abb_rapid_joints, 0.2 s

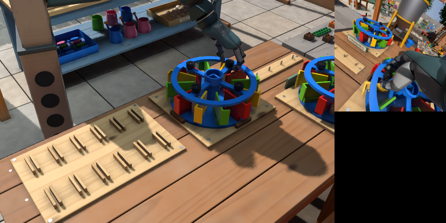R joints 47 45 118 -22 24, 446 -373 109, 23 11 -97, 41 -91 0, 40, tips 15 19 124, 22 74 125, 4 74 125. Torso joints 724. Base. Camera -47 -1188 680, 26 73 -64, 94 -33 0
MoveAbsJ [47.0,44.8,117.8,-22.0,23.7], vmax, fine, tool0;
g_MoveTo 40.1;
Set_thumb [14.6,19.2,124.2];
Set_index [22.2,74.1,125.3];
Set_middle [3.8,74.4,125.4];
Set_torso [723.8];
Set_base [0.0,0.0,0.0];

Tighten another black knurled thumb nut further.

MoveAbsJ [47.3,39.3,120.1,-18.8,23.4], vmax, fine, tool0;
g_MoveTo 38.9;
Set_thumb [14.9,19.4,124.6];
Set_index [22.0,73.6,125.4];
Set_middle [3.6,73.3,125.6];
